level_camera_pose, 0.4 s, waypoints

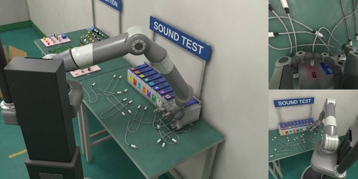R 220 1082 1244, -16 95 28, -55 -32 77, 0, tips 0 -13 158, 30 102 173, 0 8 160, -30 109 169. Base. Camera 1912, 1 57 82, 100 -1 0
R555770561484595528445468577000t500500500i500500500m500500500r500500500 B500500500

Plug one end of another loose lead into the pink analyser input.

R557767561488594531441468574000t500502499i500499501m500495497r500493504
